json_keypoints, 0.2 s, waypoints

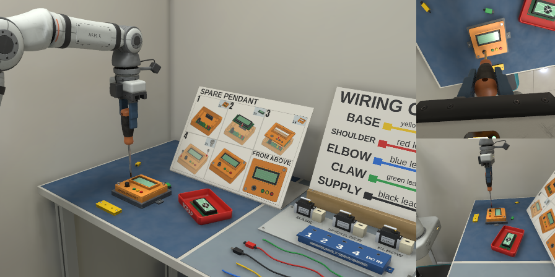R 565 18 224, 0 -1 -100, -22 -97 1, 32. Camera -248 -787 566, 79 52 -32, 56 -83 2
{"arm": {"points": [565.6, 18.8, 343.7, 571.0, 43.3, 223.6, 559.6, -7.0, 223.9]}}

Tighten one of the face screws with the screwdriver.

{"arm": {"points": [570.5, 40.4, 339.5, 572.4, 61.5, 219.5, 568.1, 20.0, 219.4]}}
